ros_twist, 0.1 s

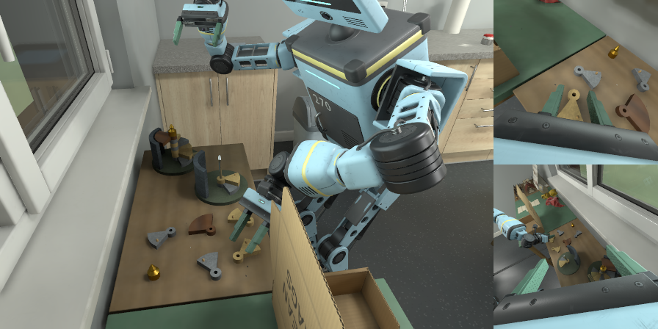R 488 -208 408, 46 67 -58, 82 -57 0, 110. L 545 273 51, 71 29 -63, 38 -93 -1, 44. Base. Camera 752 765 639, -34 -76 -56, -91 41 0

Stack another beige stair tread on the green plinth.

right_twist: {linear: {x: 0.000, y: 0.000, z: 0.000}, angular: {x: 0.00, y: 0.00, z: 0.00}}
right_gripper: {position: 0.110}
left_twist: {linear: {x: 0.038, y: 0.024, z: -0.077}, angular: {x: -0.02, y: -0.04, z: 0.05}}
left_gripper: {position: 0.044}
cmd_vel: {linear: {x: 0.000, y: 0.000}, angular: {z: 0.00}}
